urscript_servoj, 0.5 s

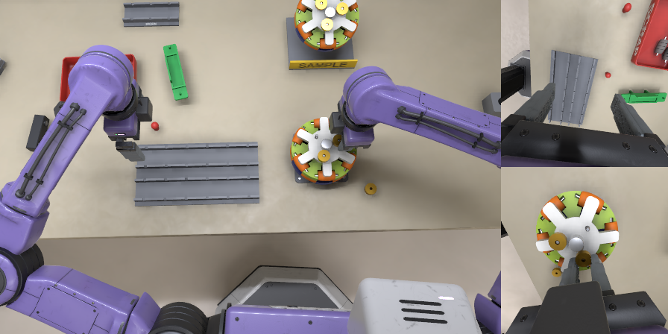R joints 111 27 81 99 -38 -106 7, 468 -50 98, 0 0 -100, 99 11 0, 23. L joints 115 74 90 107 -19 -144 6, 437 361 177, 0 0 -100, 100 8 0, 94. Torso joints 581. Base. Camera 142 132 963, 29 1 -96, 5 -100 0
servoj([1.9404, 0.4789, 1.4067, 1.7243, -0.6599, -1.8547, 0.1182]) # right
rq_move(191) # right
servoj([2.0017, 1.2948, 1.5721, 1.8633, -0.3330, -2.5095, 0.1114]) # left
rq_move(0) # left
set_torso([0.581])
set_base([0.000, 0.000, 0.0000])

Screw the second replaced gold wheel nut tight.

servoj([2.0471, 0.4623, 1.2933, 1.7431, -0.6258, -1.7471, 0.5946]) # right
rq_move(151) # right
servoj([1.9996, 1.2955, 1.5728, 1.8646, -0.3361, -2.5067, 0.1095]) # left
set_base([0.000, 0.000, 0.0002])
